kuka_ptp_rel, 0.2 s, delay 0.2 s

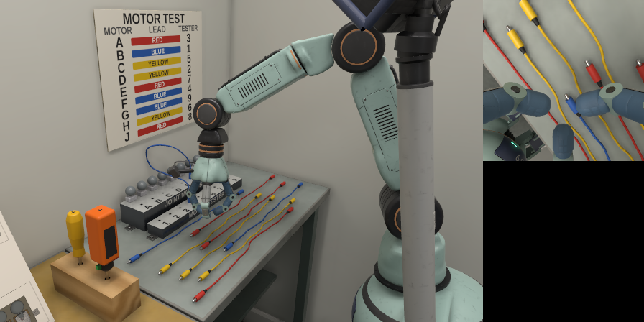R joints -20 8 105 9 57 77, 386 186 110, -9 18 -98, 45 -87 -20, 24, tips 0 -20 132, 17 10 133, -18 10 133. Torso joints 136. Base. Camera -106 853 587, 48 -79 -37, -85 -53 3

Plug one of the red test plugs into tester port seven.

PTP_REL {A1 -5.22, A2 -0.91, A3 4.15, A4 2.17, A5 -6.52, A6 10.03}
